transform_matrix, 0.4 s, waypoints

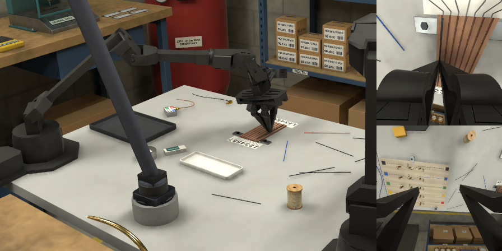R 331 -374 1137, -3 4 -100, -7 100 4, 66. L 484 13 880, 15 -19 -97, 9 98 -18, 1. Camera -846 -836 1565, 70 60 -39, 62 -78 -7
right matrix: -0.997 -0.069 -0.033 0.331 -0.071 0.997 0.037 -0.374 0.030 0.039 -0.999 1.137; gripper: 0.066
left matrix: -0.984 0.089 0.152 0.484 0.059 0.980 -0.192 0.013 -0.166 -0.180 -0.970 0.880; gripper: 0.001

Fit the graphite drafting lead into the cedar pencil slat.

right matrix: -0.997 -0.069 -0.032 0.331 -0.071 0.997 0.037 -0.374 0.029 0.040 -0.999 1.136
left matrix: -0.985 0.084 0.154 0.484 0.053 0.979 -0.197 0.011 -0.167 -0.186 -0.968 0.879; gripper: 0.016
